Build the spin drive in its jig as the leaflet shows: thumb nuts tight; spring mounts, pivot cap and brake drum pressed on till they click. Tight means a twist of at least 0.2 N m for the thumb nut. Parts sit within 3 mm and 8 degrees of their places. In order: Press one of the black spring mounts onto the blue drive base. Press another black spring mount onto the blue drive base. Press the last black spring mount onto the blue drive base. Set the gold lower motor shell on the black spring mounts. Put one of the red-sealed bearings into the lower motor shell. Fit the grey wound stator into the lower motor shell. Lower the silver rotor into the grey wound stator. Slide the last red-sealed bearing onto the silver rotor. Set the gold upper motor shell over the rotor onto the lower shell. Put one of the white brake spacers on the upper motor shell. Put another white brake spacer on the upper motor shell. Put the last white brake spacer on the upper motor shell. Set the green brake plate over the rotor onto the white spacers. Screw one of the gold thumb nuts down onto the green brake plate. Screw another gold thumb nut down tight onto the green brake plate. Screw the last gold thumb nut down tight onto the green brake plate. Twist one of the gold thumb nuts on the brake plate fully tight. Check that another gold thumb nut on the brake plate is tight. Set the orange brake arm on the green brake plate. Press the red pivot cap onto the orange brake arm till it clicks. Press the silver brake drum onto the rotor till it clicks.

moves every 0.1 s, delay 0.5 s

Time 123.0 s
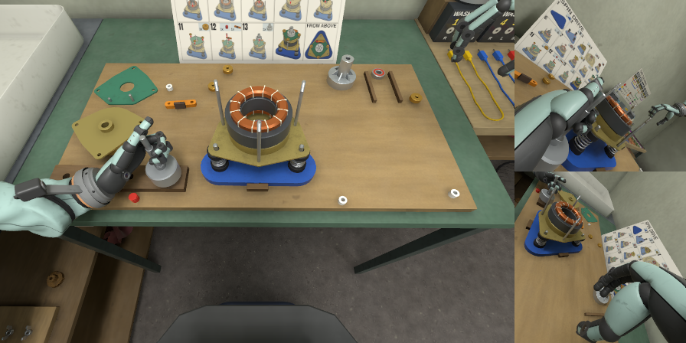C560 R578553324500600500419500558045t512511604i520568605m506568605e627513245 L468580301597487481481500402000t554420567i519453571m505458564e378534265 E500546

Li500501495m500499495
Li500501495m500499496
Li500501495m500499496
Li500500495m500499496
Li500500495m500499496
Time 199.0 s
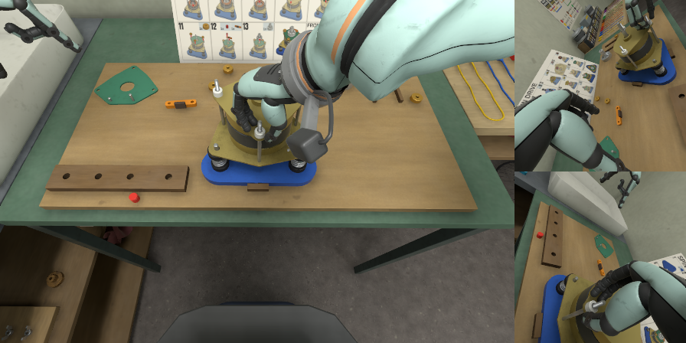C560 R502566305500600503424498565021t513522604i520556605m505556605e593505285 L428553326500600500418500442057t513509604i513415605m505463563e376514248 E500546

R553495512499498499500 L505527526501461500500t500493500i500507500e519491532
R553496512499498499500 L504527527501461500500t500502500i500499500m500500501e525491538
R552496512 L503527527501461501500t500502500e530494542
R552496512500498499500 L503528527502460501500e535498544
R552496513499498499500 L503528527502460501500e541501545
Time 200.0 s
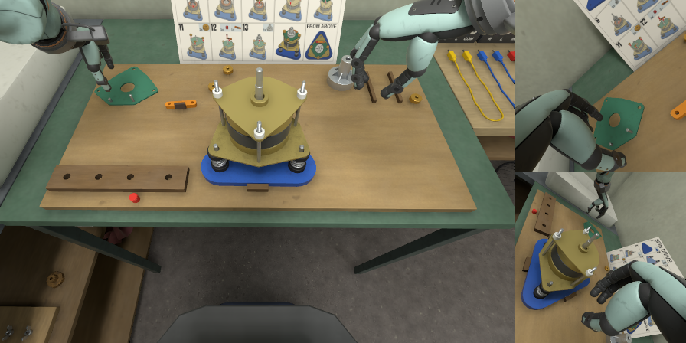C560 R543555315500600502421498561021t513522604i520556605m505556605e622513259 L430581351500600499527499404034t513493605i513428606m505463562e392510274 E500546

R524497505 L499502502501496500500
R514498502
hold
hold
hold
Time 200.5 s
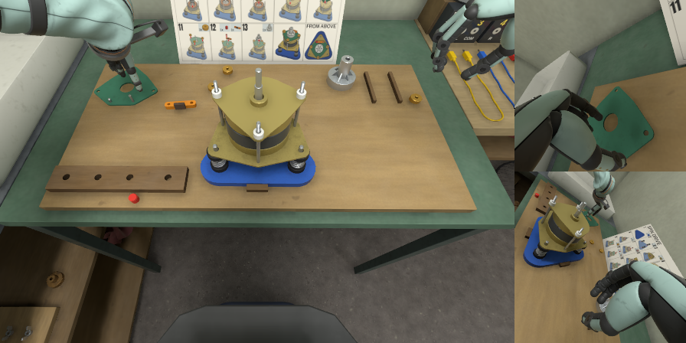C560 R570554322500600500419499559021t513522604i520556605m505556605e628517247 L431593362500600499575500434035t513493605i513428606m505463562e411515291 E500546

hold
R499498499
R497498499 L499498498
hold
R498498499
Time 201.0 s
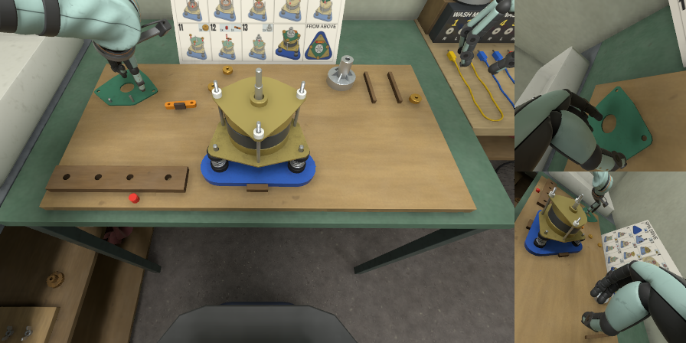C560 R578553324500600500419500559021t513522604i520556605m505556605e628518246 L431594363500600500577500436035t513493605i513428606m505463562e412516292 E500546

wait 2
L499503499
L499508499500499500500
L499513499
L499516499
L499514499
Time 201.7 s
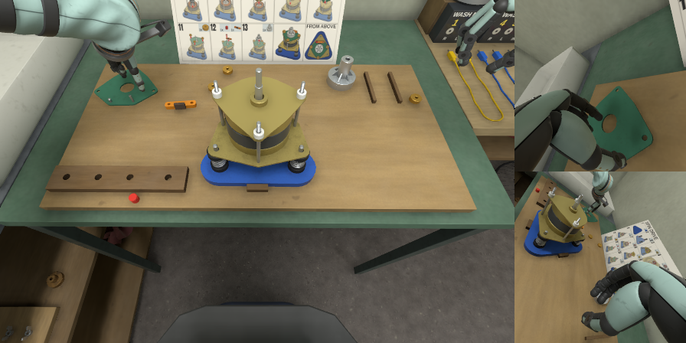C560 R577553324500600500419500559021t513522604i520556605m505556605e628518246 L431594363500600500577500436035t513493605i513428606m505463562e412516292 E500546

L500509499
L500504499
hold
Lt500501500
Lt500498500i500502500
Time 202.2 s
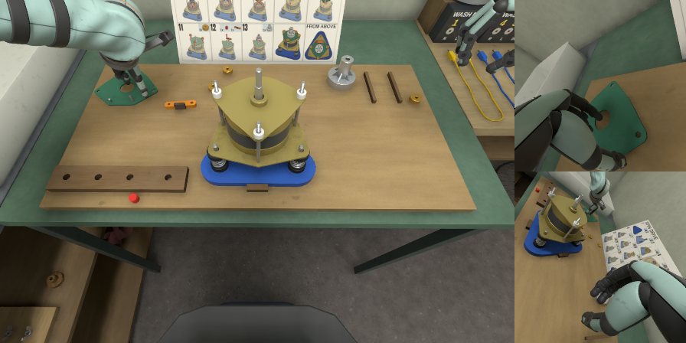C560 R577553324500600500419500559021t513522604i520556605m505556605e628518246 L431600363500600500578500437035t513493605i513428606m505463562e413519293 E500546

Lt500495500i500504500
hold
hold
Li500504500
hold
Li501504500
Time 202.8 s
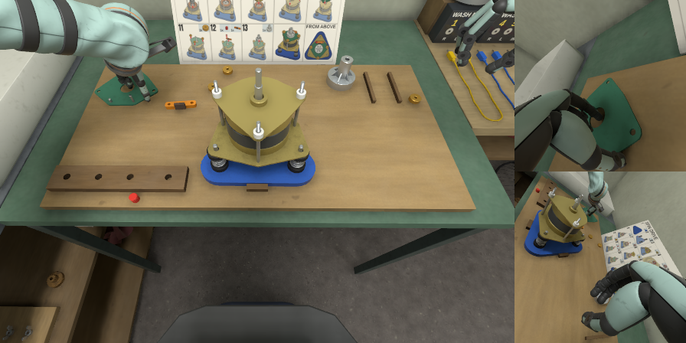C560 R577553324500600500419500559021t513522604i520556605m505556605e628518247 L431602364500600500578500437034t512492605i512428605m505463562e413521294 E500546

Li501505500
Li501500500
Lt501492500i501508500
Lt502477496i502523496m500500498
Lt503463490i504536490m500500497
Lt503465488i504533488
Lt503467487i505532487m500500497
Lt503466486i505533486m500500497
Lt503466486
Lm500500497
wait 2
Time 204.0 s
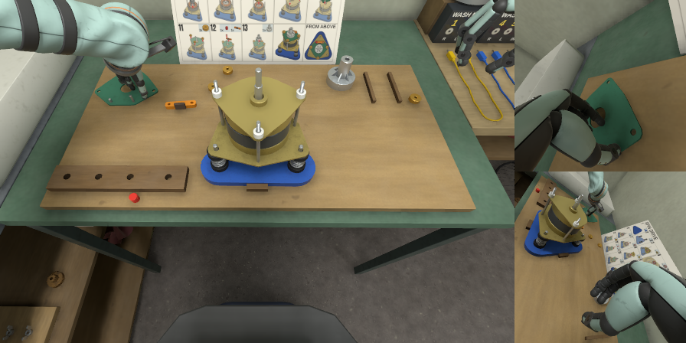C560 R577553324500600500419500559021t513522604i520556605m505556605e628518247 L431602364500600500578500437018t513482604i513439605m505463560e413521294 E500546

Lm500500498
hold
hold
Lm500499499
hold
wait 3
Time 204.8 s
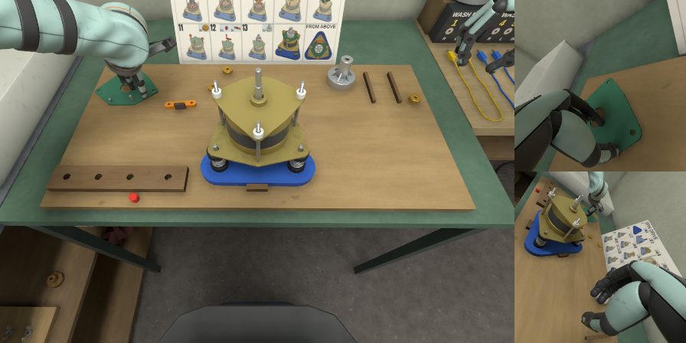C560 R577553324500600500419500559021t513522604i520556605m505556605e628518247 L431602364500600500578500437018t512481604i512439605m505463554e413521294 E500546

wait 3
L498501499
L498499499
L498497499
R499498499 L498495498
L499493498t503468488i505531488m500500499
L500492498t503467487i505532487
L499491498500502500500t504466485i506534485
L496489496500506500500i504534485
L489492492501514500500
L483496487501522500500e470497482
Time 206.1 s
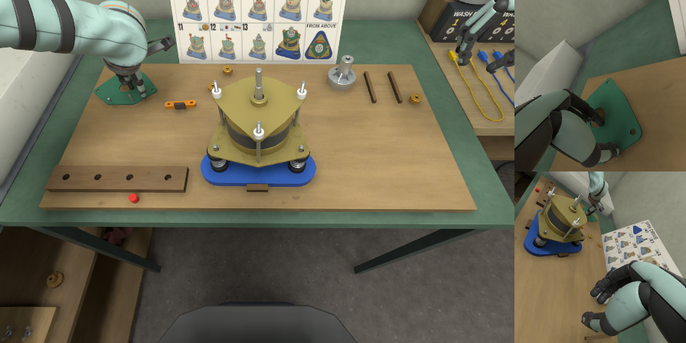C560 R577553324500600500419500559021t513522604i520556605m505556605e628518246 L431602363500600500578500437019t513482604i512439605m505462553e413520293 E500546

L479498481500529501500e462499473
L478498477500534501500e458504468
L480501475500536500500t503478489i503518490e460505464
L484500472500536499500t503479490i503518491
L492500476499529499500t499508506i497490506m500501510
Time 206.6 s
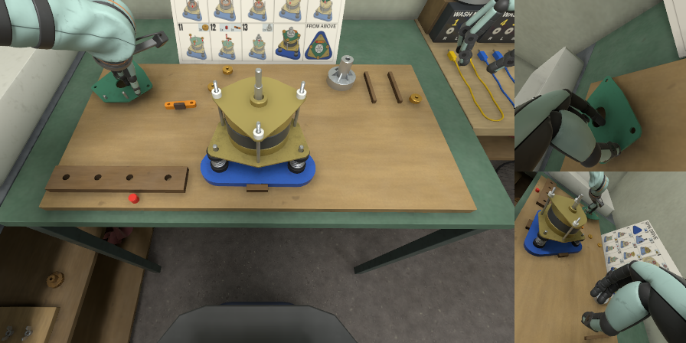C560 R577553324500600500419500559021t513522604i520556605m505556605e628518246 L428598362500600500570500429018t513481604i514438605m505462552e407518290 E500546

L498499488t500507505i498492505
L500500496500503500500t501504504i499495504
Lt500499501i500501501
Lt500496500i500505500
Lt500498500
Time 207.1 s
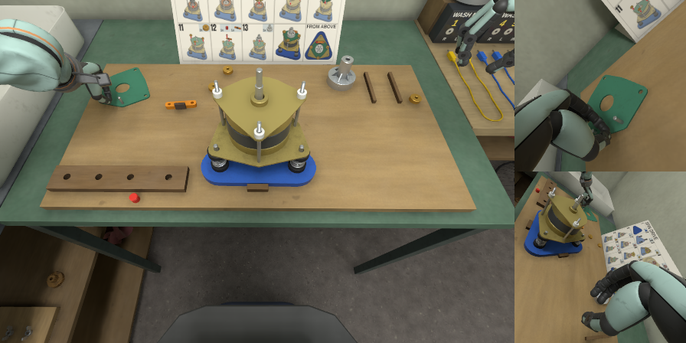C560 R577553324500600500419500559021t513522604i520556605m505556605e629518247 L419598350499600501515501401000t513463600i515457601m505462552e386518271 E500546

L500498500500496500500t500508500i499494500
L502497503500491500500t500515500i499487499
L504497507500484500500t500519500i499481500
L506497511500476500500t500520500i500481500
L507497514500469500500
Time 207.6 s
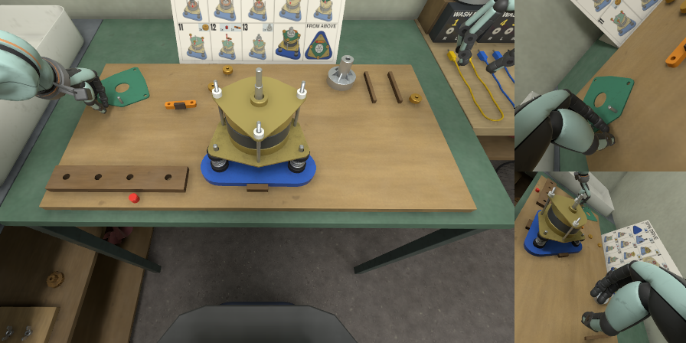C560 R577553324500600500419500559021t513522604i520556605m505556605e628518246 L418598347500600501502501400000t513467604i513452606m505463562e383518268 E500546

L508496516500465500500t500508500e534495533
L508495517500463501500e540495534
L508494517500462501500i500499500e544499534
L508495517501462501500e546502531
L509495517501462501500e548506528
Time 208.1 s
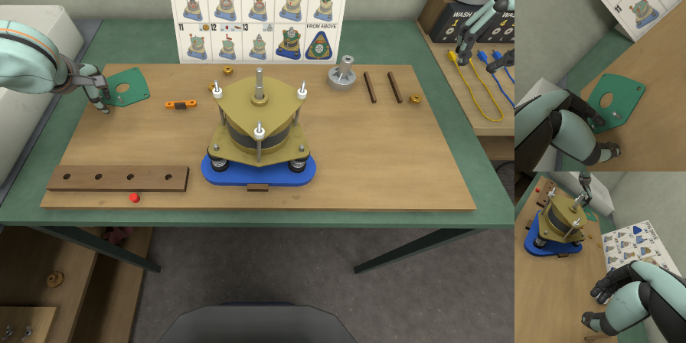C560 R577553324500600500419500559021t513522604i520556605m505556605e629518247 L419598350500600500526500404022t513484605i513436606m505463562e388518273 E500546

L508495517500462500500e549514527
L508495517500462500500
L507496515500465500500
L507496514501470500500
L506496510501477501500
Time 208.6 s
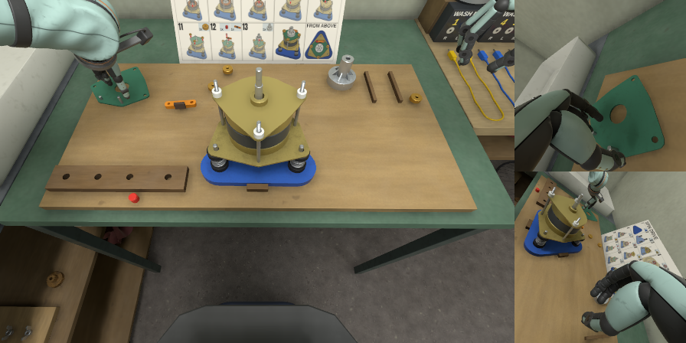C560 R577553324500600500419500559021t513522604i520556605m505556605e628518246 L423596360500600500582500443033t512492605i513430606m505463562e408516289 E500546

L503497506500484501500
L500498502500491500500
L499499498501497500500
hold
hold
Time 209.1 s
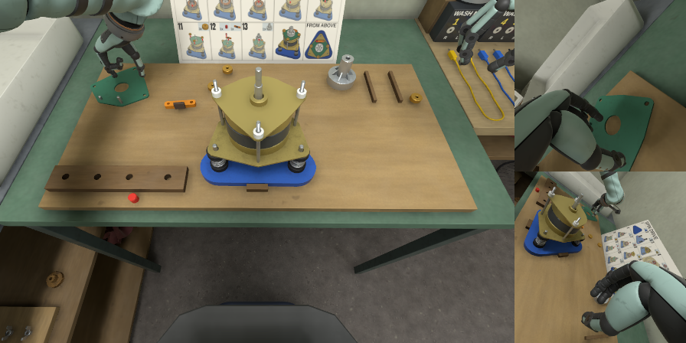C561 R577553323500600500419500559021t513522604i520556605m505556605e628518246 L428594369500600500600500508033t512492605i513430606m505463562e433528301 E500546

hold
hold
hold
L500499495
hold
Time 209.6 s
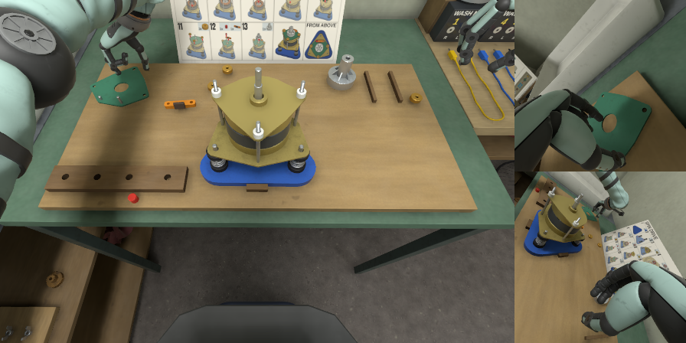C561 R577553323500600500419500559021t513522604i520556605m505556605e628518246 L429594372500600500597500524033t512492605i513430606m505463562e442538303 E500546

hold
hold
L497504498
L496510498500499500500
L497514498
L499515497e512526499
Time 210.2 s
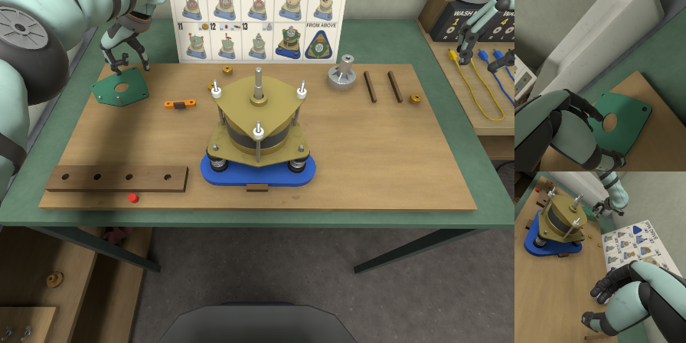C561 R577553323500600500419500559021t513522604i520556605m505556605e628518246 L429594371500600500597500524033t512492605i513430606m505463562e441537303 E500546

L499513496e508520499
L498510495e503511499
L499504495e501506499
hold
L499502496
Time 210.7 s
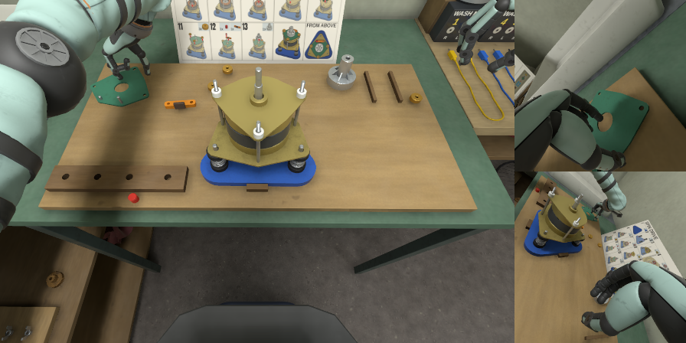C561 R577553323500600500419500559021t513522604i520556605m505556605e628518246 L428598372500600500597500525033t512492605i513430606m505463562e444543303 E500546

Lt500497500i500502500
Lt500495500i500505500
hold
hold
hold
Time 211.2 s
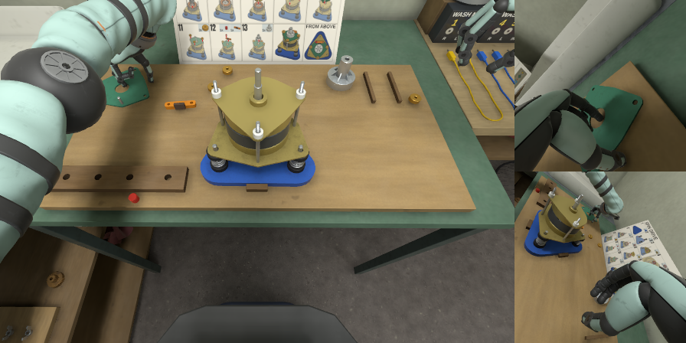C560 R577553324500600500419500559021t513522604i520556605m505556605e628518247 L428602372500600500597500525033t513492605i513430605m505463562e445548303 E500546

hold
Lt500494500i500506500
Lt501478496i502521496m500500498
Lt503464490i504534490m500500497
Lt503463487i504535487
Lt503468487i504533486m500500497
Lm500500497
Lt503468486
Lm500500497
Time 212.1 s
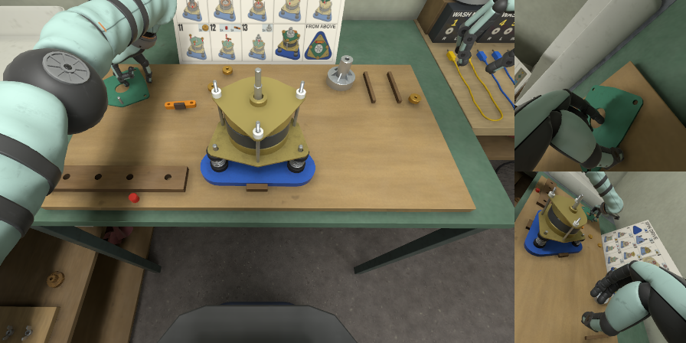C560 R577553324500600500419500559021t513522604i520556605m505556605e628518247 L428602372500600500597500525018t513482604i514440604m505463561e446548303 E500546

hold
hold
Lm500500498
hold
hold
Lm500499499
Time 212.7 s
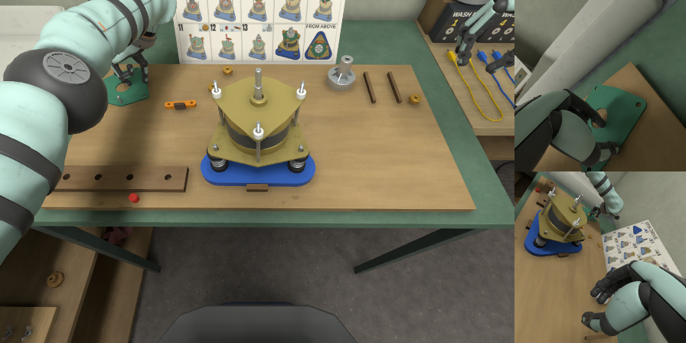C560 R577553324500600500419500559021t513522604i520556605m505556605e628518247 L428602372499600501597501525014t513480604i513442605m505463556e446548303 E500546

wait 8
L500501496
L500499496
L499497497
L499495497
L499493496
L499492496
L499488495500502500500
L500482495500504500500
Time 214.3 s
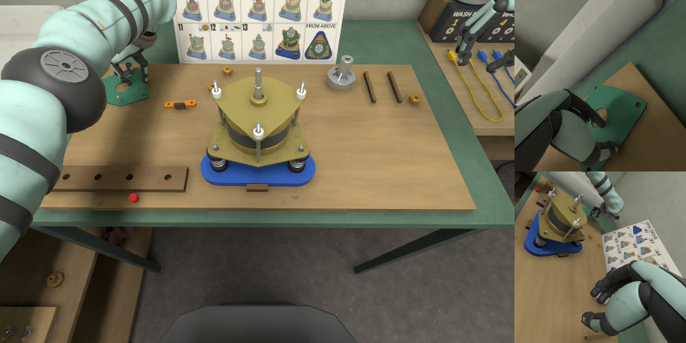C560 R577553324500600500419500559021t513522604i520556605m505556605e628518246 L428602372499600500597501525015t512479604i512442605m505462553e446548303 E500546

L499471495500508500500
L500462495500513499500
L501454494500518499500
L503450493500521500500
L506449492500522500500
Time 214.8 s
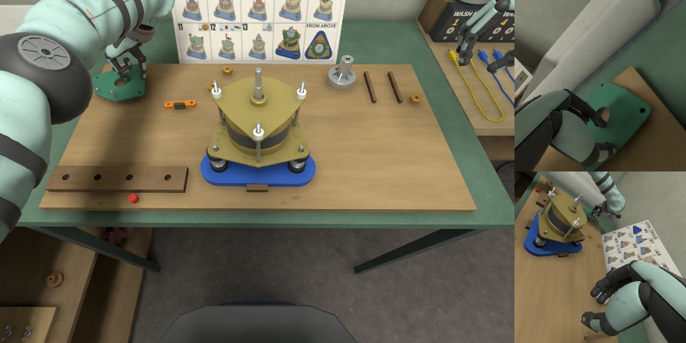C560 R577553323500600500419500559021t513522604i520556605m505556605e628518246 L428598372500600500597500523014t509479604i513443605m505462553e443544303 E500546

L510450490500523500500
L513452487499525500500e484469483
L517455484499527500500e483474482
L523460479500531500500e479480481
L528468475500534500500
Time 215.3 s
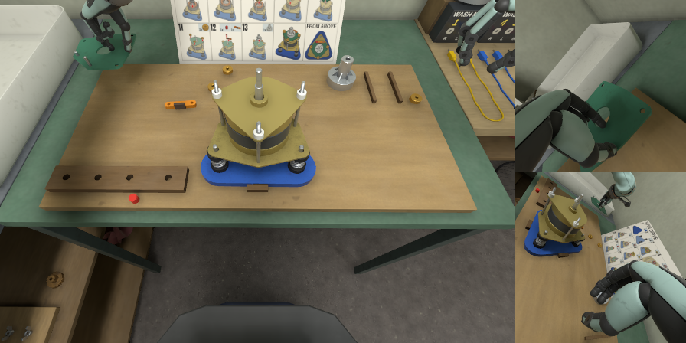C560 R577553324500600500419500559021t513522604i520556605m505556605e628518246 L430576370500600501600500492014t509479604i513443605m505462553e428521299 E500546

L531476473500535500500
L532484472500535500500
L532490472499536500500
L532494472499536500500
L533497472500537500500
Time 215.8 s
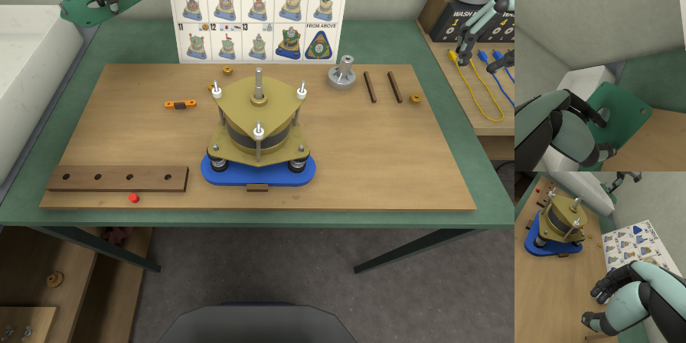C560 R577553324500600500419500559021t513522604i520556605m505556605e628518246 L440553362500600501581500442014t509479603i513443605m505462553e415505288 E500546

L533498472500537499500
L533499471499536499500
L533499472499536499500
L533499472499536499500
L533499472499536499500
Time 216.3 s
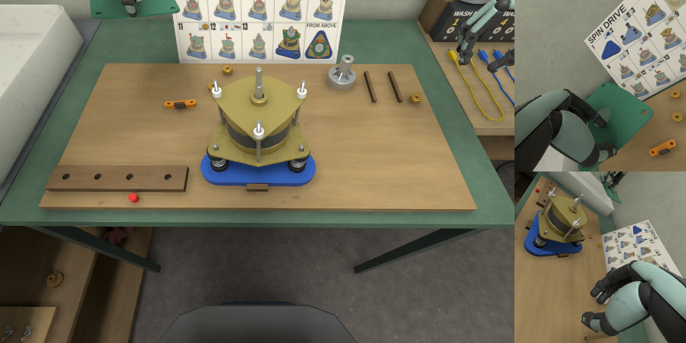C560 R577553324500600500419500559021t513522604i520556605m505556605e628518246 L458547347499600501526501403014t509479604i513443605m505462553e404503280 E500546

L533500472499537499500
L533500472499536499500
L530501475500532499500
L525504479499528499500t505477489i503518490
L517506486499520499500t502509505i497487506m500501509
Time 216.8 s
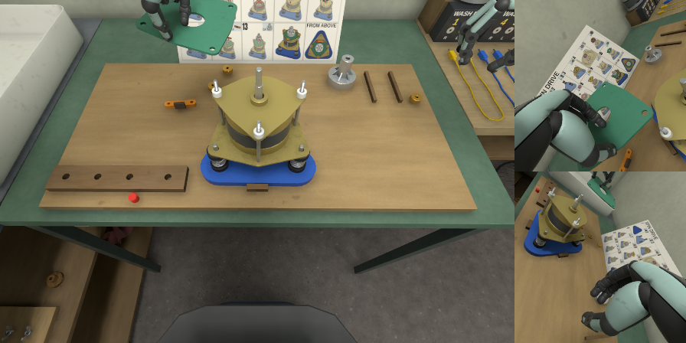C560 R577553324500600500419500559021t513522604i520556605m505556605e628518246 L477547331500600501458501409014t509479604i513443605m505462553e398508279 E500546

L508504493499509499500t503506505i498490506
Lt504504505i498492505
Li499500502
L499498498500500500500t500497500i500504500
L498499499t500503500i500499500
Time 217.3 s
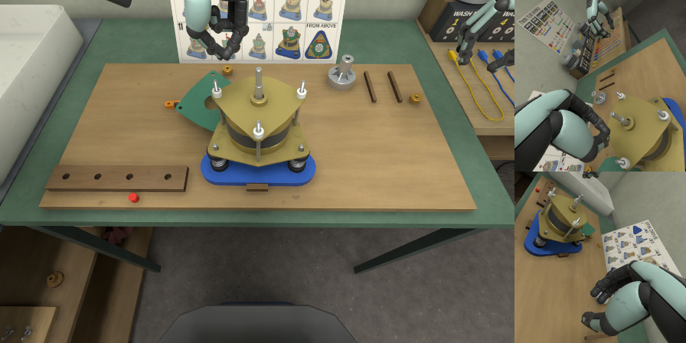C560 R577553324500600500419500559021t513522604i520556605m505556605e628518246 L492548318501600501414501449000t509463599i516460600m505462553e401514285 E500546

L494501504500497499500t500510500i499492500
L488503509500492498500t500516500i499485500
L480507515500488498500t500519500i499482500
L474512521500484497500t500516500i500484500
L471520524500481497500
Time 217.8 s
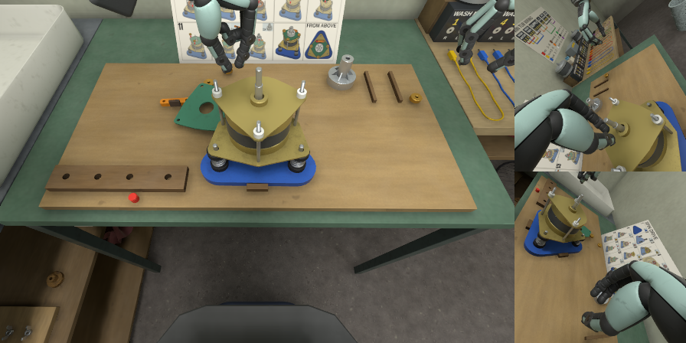C560 R577553324500600500419500559021t513522604i520556605m505556605e628518246 L494549317501600500412501453000t513467605i513453606m505463562e402516286 E500546

L469527525501480497500
L472534523501480497500
L476539519501481497500
L481543514501483497500
L485546511502485497500
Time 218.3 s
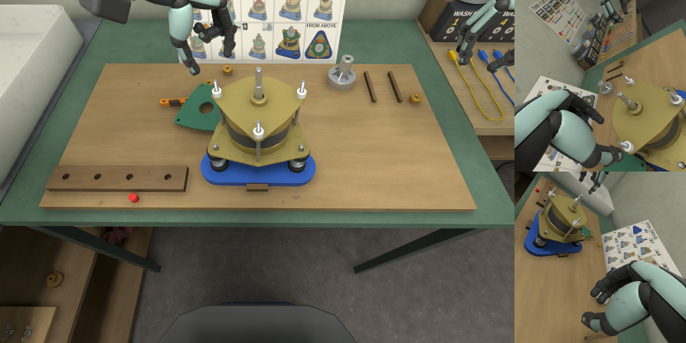C560 R577553324500600500419500559021t513522604i520556605m505556605e628518246 L484554326505600500424504435028t513488605i512432606m505463562e397518283 E500546

L491543507502488498500
L495538503501490499500
L498528500501493499500
L499518499501495499500
L500508499
